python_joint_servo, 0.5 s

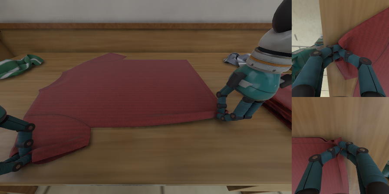R joints 58 64 -66 116 -108 79 63, 375 -231 817, 0 1 -100, -100 -2 0, 0, tips 0 -9 144, 12 3 146, -12 5 145. L joints 65 80 -88 137 -115 66 77, 265 265 816, -1 -1 -100, 100 0 -1, 0, tips 0 5 142, 12 -6 144, -12 -6 144. Torso joints 486. Base. Head 0 42. Camera 191 0 1049, 74 0 -67, 0 -100 0
right.servo_j([1.009, 1.120, -1.158, 2.018, -1.883, 1.378, 1.094])
right.gripper.move(0.000)
right.move_thumb(0.000, -0.009, 0.144)
right.move_index(0.012, 0.003, 0.146)
right.move_middle(-0.012, 0.005, 0.145)
left.servo_j([1.141, 1.390, -1.542, 2.389, -2.003, 1.152, 1.338])
left.gripper.move(0.000)
left.move_thumb(0.000, 0.005, 0.142)
left.move_index(0.012, -0.006, 0.144)
left.move_middle(-0.012, -0.006, 0.144)
torso.move(0.486)
base.move(0.000, 0.000, 0.000)
head.move(-0.001, 0.733)

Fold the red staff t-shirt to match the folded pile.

right.servo_j([1.010, 1.122, -1.157, 2.020, -1.879, 1.380, 1.093])
right.move_thumb(0.000, 0.015, 0.130)
right.move_index(0.012, -0.016, 0.135)
right.move_middle(-0.012, -0.011, 0.137)
left.servo_j([1.151, 1.400, -1.534, 2.397, -1.987, 1.158, 1.334])
left.move_thumb(0.000, -0.012, 0.131)
left.move_index(0.012, 0.010, 0.137)
left.move_middle(-0.012, 0.010, 0.137)
